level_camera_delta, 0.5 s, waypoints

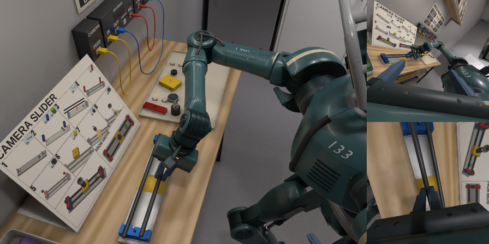R -58 725 505, -43 90 -8, -89 -41 19, 11. L 150 485 177, -33 13 94, 84 -42 35, 110. Base. Camera 792, 0 71 70, 100 0 0

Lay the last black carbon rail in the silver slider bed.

R500512500500500500489 B500500500
